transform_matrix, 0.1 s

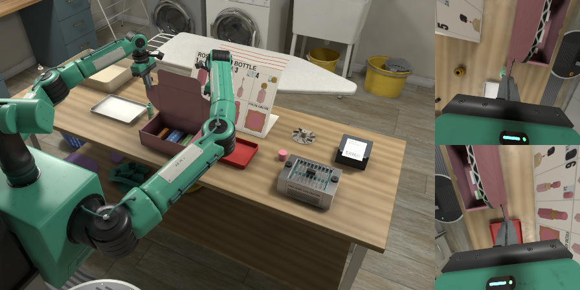R 785 -158 199, 0 15 -99, 100 1 0, 2. L 784 153 198, 0 -15 -99, -100 0 0, 2. Base. Camera -312 -745 1045, 68 35 -65, 46 -89 -1
right matrix: -0.010 1.000 -0.001 0.785 0.989 0.010 0.150 -0.158 0.150 0.000 -0.989 0.199; gripper: 0.002
left matrix: 0.003 -1.000 -0.003 0.784 -0.989 -0.002 -0.145 0.153 0.145 0.004 -0.989 0.198; gripper: 0.002
base: 0.000 0.000 0.000

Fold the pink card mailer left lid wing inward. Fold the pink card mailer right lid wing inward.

right matrix: -0.006 1.000 0.003 0.785 0.989 0.005 0.149 -0.158 0.149 0.004 -0.989 0.199; gripper: 0.000
left matrix: 0.007 -1.000 -0.004 0.784 -0.989 -0.007 -0.145 0.153 0.145 0.005 -0.989 0.198; gripper: 0.000
